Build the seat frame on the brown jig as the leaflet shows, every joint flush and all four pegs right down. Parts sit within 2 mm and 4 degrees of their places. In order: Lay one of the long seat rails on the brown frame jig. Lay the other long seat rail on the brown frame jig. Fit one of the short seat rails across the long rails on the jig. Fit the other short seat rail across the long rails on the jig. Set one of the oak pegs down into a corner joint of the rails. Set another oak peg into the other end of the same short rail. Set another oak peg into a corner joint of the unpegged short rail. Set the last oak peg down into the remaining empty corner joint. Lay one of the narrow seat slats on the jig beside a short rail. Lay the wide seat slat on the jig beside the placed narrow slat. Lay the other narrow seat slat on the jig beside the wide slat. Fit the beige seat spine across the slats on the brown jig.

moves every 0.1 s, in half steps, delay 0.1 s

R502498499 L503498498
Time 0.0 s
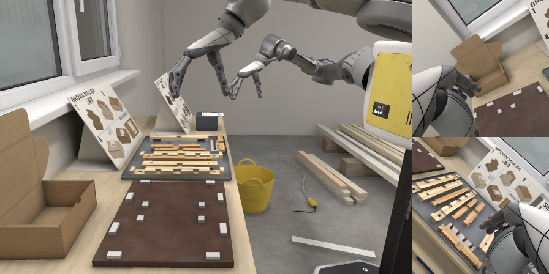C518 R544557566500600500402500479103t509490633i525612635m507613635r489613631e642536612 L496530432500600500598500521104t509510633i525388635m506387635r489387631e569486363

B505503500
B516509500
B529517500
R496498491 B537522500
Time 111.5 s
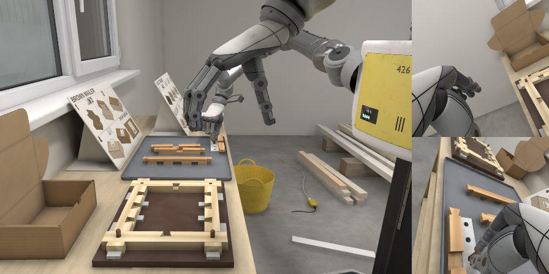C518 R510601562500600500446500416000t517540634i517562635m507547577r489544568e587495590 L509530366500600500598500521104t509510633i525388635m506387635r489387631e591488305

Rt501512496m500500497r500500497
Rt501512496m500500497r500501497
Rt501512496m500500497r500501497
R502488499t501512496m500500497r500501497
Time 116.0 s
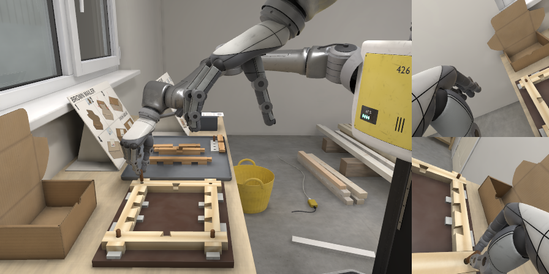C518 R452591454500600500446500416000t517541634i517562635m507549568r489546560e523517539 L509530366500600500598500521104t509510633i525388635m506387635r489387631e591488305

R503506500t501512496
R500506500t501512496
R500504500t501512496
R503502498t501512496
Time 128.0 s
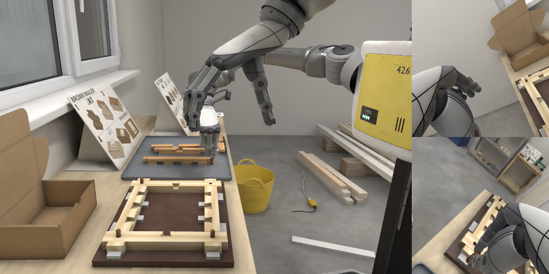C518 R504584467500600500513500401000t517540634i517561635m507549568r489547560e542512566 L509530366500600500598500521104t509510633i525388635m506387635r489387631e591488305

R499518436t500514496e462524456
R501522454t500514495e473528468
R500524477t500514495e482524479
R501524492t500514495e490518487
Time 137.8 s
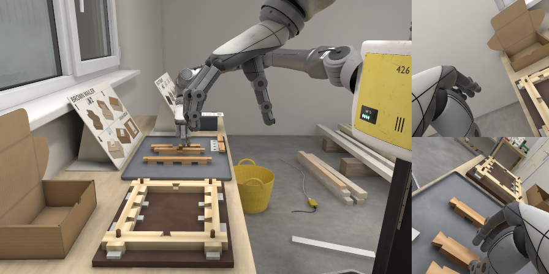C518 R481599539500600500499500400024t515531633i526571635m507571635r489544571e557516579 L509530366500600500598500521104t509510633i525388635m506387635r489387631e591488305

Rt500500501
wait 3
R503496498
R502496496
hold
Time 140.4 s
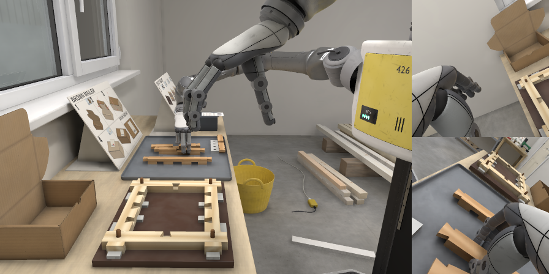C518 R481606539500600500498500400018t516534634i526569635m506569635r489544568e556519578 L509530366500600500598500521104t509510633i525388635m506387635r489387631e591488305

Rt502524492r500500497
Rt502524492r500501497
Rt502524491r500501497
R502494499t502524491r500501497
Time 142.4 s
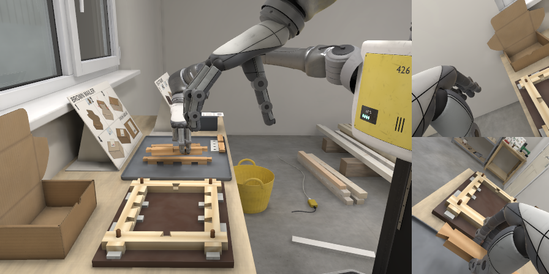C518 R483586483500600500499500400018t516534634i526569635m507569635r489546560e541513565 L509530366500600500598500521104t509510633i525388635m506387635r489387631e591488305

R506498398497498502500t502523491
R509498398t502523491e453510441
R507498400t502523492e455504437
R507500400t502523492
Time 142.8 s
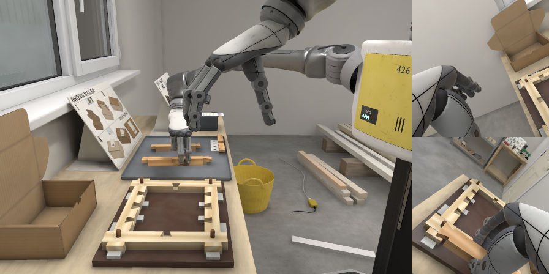C518 R484586460500600499500499400018t516534634i526569635m507569635r489546560e531515552 L509529366500600500598500521104t509510633i525388635m506387635r489387631e591488305

R506504408t502523492
R505508421t502524492
R505520444t502524492
R504528465t502524492
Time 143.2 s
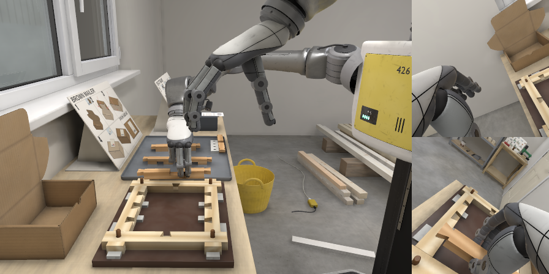C518 R485588441500600500500500400018t516534634i526569635m507569635r489546560e524518541 L509530366500600500598500521104t509510633i525388635m506387635r489387631e591488305

R504530485t502524491
R502524499t502524491
R501512502t502524491
Rt502524491
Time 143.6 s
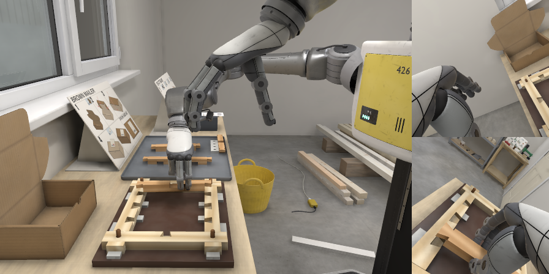C518 R485594438500600499500499400018t516534634i526569635m507569635r489546560e523521539 L509530366500600500598500521104t509510633i525388635m506387635r489387631e591488305

Rt502524491
Rt502524492
Rt502523492
Rt502524491
R502498503t502524491
R501498504t502524491
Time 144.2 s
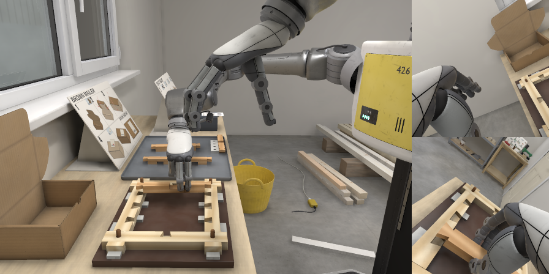C518 R485594438499600499500499400018t516534634i526569635m507569635r489546560e523521539 L509530366500600500598500521104t509510633i525388635m506387635r489387631e591488305

Rt502524491
Rt502524491
Rt502524492
Rt502524492
R503500500501500502500t502524491e497498492
R503506500501500504500t502524491e497500492
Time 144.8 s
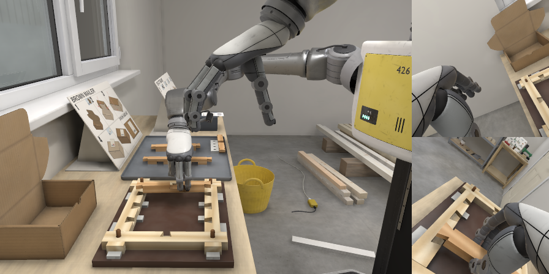C518 R485594439499600499500499400018t516534634i526569635m507569635r489546560e523521539 L509530366500600500598500521104t509510633i525388635m506387635r489387631e591488305

R503508500t502524491e499500498
R504510502t502524491e498508497 Le497504502
R503506500t502524491
R503504500t502524491
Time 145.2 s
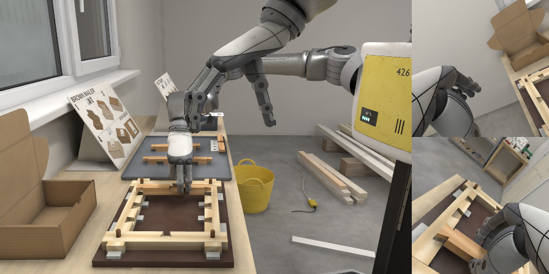C518 R485596439498600499500500400018t516534634i526569635m507569635r489546560e523521539 L509529366500600500598500521104t509510633i525388635m506387635r489387631e591487305

R504506502t502524491
R498502501t502524491
R498504501t502524491
R503504500t502523491
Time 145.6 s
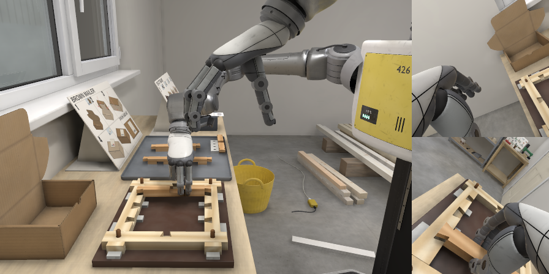C518 R485598439498600499500499400018t516534634i526569635m507569635r489546560e523522539 L509530366500600500598500521104t509510633i525388635m506387635r489387631e591488305

R503506500t502523492
R503508500t502524492
R501506502t502524492
R502502503t502524491
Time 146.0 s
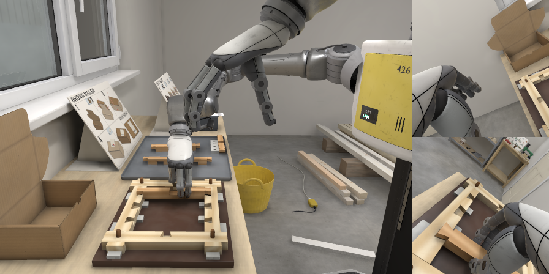C518 R485599439498600499500499400018t516534634i526569635m507569635r489546560e523523538 L509530366500600500598500521104t509510633i525388635m506387635r489387631e591488305

R504500505t502524491
Rt502524491
R500500500t502523492
R500500497t502523492
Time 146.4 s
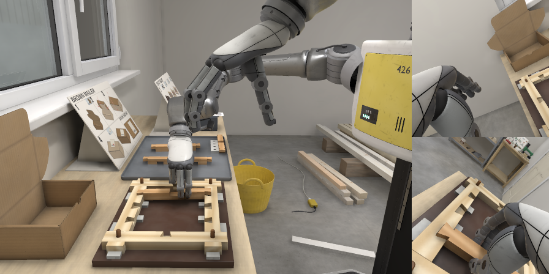C518 R485600439498600499500499400018t516534634i526569635m507569635r489546560e523524539 L509530366500600500598500521104t509510633i525388635m506387635r489387631e591488305

R501498494t502523492
R504498495t502524491
R504498499t502524491
R504500505t502524491
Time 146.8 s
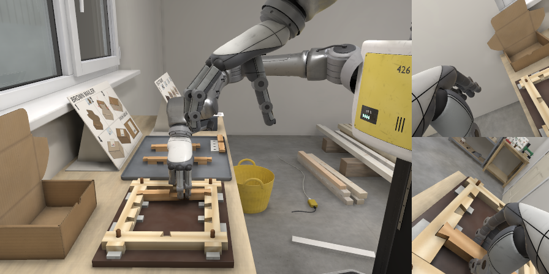C518 R485600438498600500500500400018t516534634i526569635m507569635r489546560e523524538 L509530366500600500598500521104t509510633i525388635m506387635r489387631e591488305

R502500506t502524491
R501498504t502524491
R500500503t502523492
R500500497t502523492
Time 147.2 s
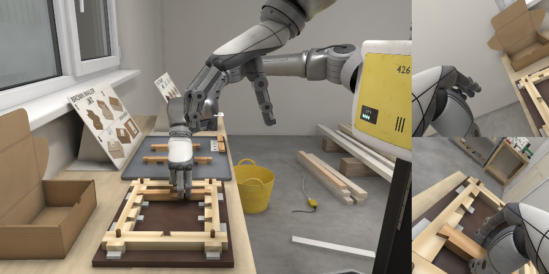C518 R485600439498600499500499400018t516535634i526569635m507569635r489546560e523524539 L509530366500600500598500521104t509510633i525388635m506387635r489387631e591488305

R502500496t502523491
R502498496t502524491
R503498498t502524491
R503500500t502524491
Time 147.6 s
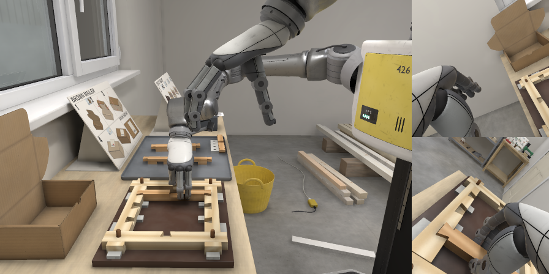C518 R485601439498600500500500400018t516534634i526569635m507569635r489546560e523524538 L509530366500600500598500521104t509510633i525388635m506387635r489387631e591488305

R502502503t502524491
R502504503t502524491
R501504502t502524492
R503506500t502524492
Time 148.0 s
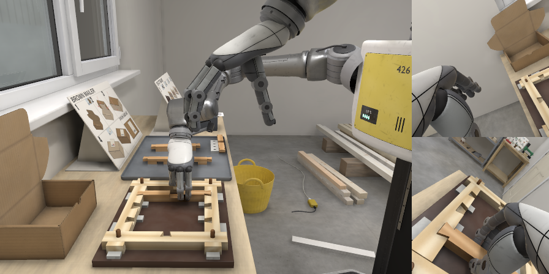C518 R485601439498600499500499400018t516534634i526569635m507569635r489546560e523525538 L509530366500600500598500521104t509510633i525388635m506387635r489387631e591488305

R503506500t502524492
Rt502524491
Rt502524491
Rt502524491
Rt502524491
R501498502t502524491
Rt502524491
Rt502524492
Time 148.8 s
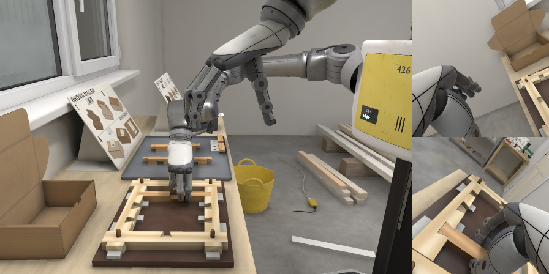C518 R485602439498600499500499400018t516534634i526569635m507569635r489546560e523525538 L509530366500600500598500521104t509510633i525388635m506387635r489387631e591488305

R503498500t502524491
Rt502524491
Rt502524491
Rt502524491
Rt502524491
Rt502517494i498492498m499491496
Rt500505499i499498500m500497499
R503500500t500499500i501500500m500501500
Ri501501500
Rm500501500
R501500502t500500499i500501500m500501500
Rt500497500i500503500m500503500
Rt499492500i499507500m500506500r500499504
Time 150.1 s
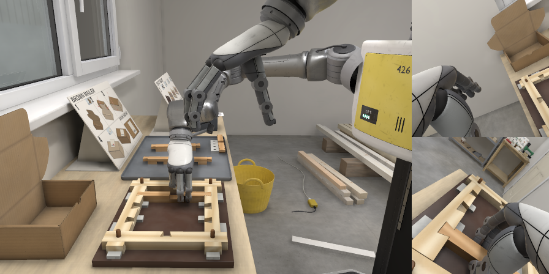C518 R485603439498600499500499400024t515531634i527572635m507572635r489546560e523526538 L509530366500600500598500521104t509510633i525388635m506387635r489387631e591488305

Rt499493500m500505500r500499506
Rt499496500i499503500m500502500r500499506
Ri500499500r500499506
Rr500499505
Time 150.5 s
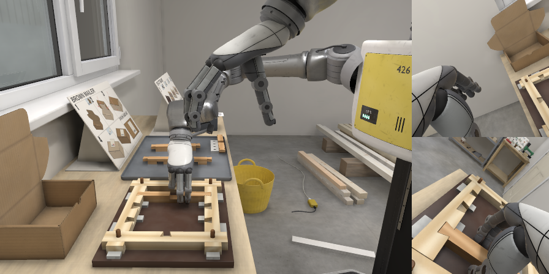C518 R485603439498600499500499400036t514525634i526577635m507576635r489545567e523526538 L509530366500600500598500521104t509510633i525388635m506387635r489387631e591488305

R503496500i500499500r500499503
R503494500
R501490502r500500501
R501474502
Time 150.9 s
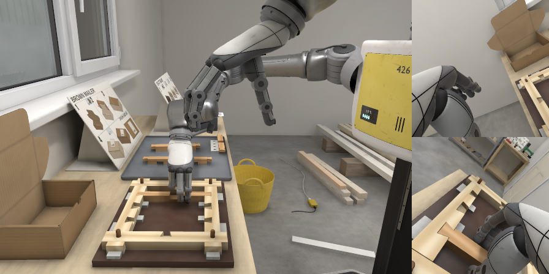C518 R485602439498600499500499400035t514525634i526576635m507576635r489544571e523525538 L509530366500600500598500521104t509510633i525388635m506387635r489387631e591488305

R502456506
R500440530
R498436557i500501500m499501500
R497452582500498500500
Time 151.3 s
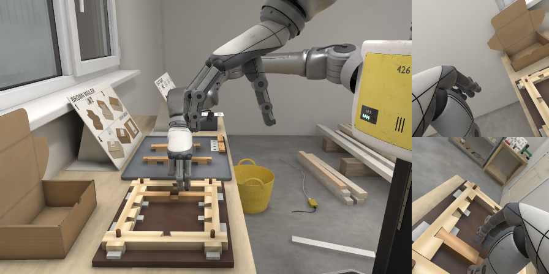C518 R485590445497600499500499400035t514525634i526576635m507576635r489544571e526519544 L509530366500600500598500521104t509510633i525388635m506387635r489387631e591488305

R493474600m500501500e533478558
R492492609500498497500
R493498610500496497500
R493500610
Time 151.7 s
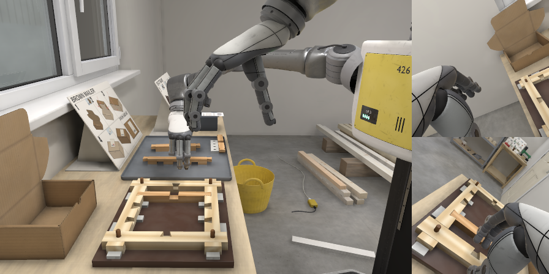C518 R483587467497600499502499400036t514525634i526577635m507577635r489544571e535516558 L509530366500600500598500521104t509510633i525388635m506387635r489387631e591488305

R493498610502498499500
R493498610503498498500e533492538
R493500610502496496500e531488532
R490500610
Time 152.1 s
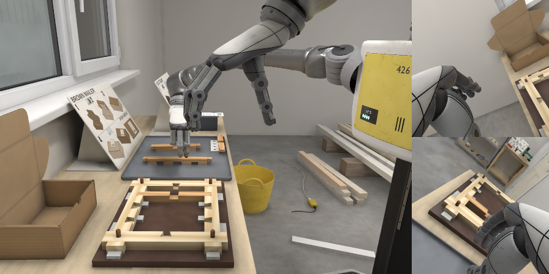C518 R481587490498600499504499400036t514525634i526577635m507577635r489544571e544514568 L509529366500600500598500521104t509510633i525388635m506387635r489387631e591488305

R492500609502498499500
R493500610502498499500
R492498609502498499500
R493498608502498499500
